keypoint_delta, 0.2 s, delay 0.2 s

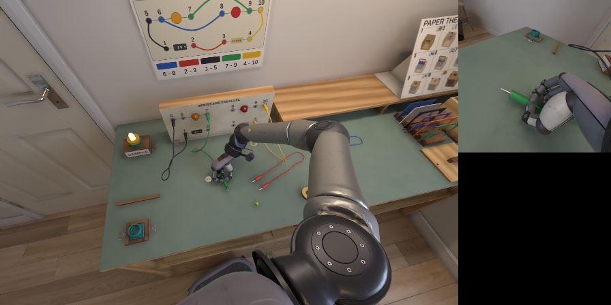R -24 678 324, 10 86 -49, -98 1 -20, 0, tips 14 29 90, 17 42 91, 6 36 54, -9 34 49. Base. Head -28 56. Camera 685, 0 83 56, 100 0 0

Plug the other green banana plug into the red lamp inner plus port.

R495441508513501508514502504t500504499i499496498m500501501r500501499 B500500500
